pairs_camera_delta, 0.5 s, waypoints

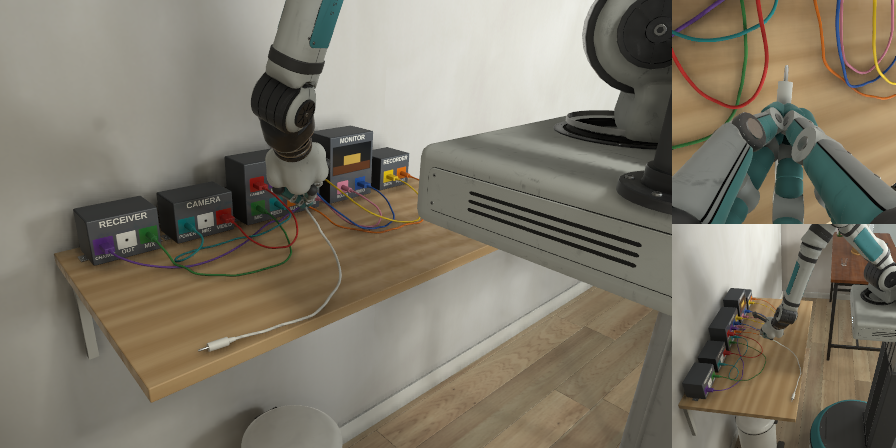R -58 -45 910, 5 48 88, 92 31 -22, 2, tips 0 -8 150, 6 -2 150, 11 5 152, 2 7 149, -5 0 149. Base. Camera 1336, 1 -93 -38

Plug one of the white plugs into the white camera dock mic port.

position x=-103 y=+12 z=+23 rotation rx=-4.5 ry=-18.5 rz=-7.7 grip=+78 thumb thumb_x=+0 thumb_y=+47 thumb_z=-44 index index_x=-56 index_y=+19 index_z=-67 middle middle_x=-42 middle_y=-48 middle_z=-70 ring ring_x=+29 ring_y=-49 ring_z=-66 little little_x=+55 little_y=+15 little_z=-66 | base forward=+0 left=+0 turn_left=+0.0
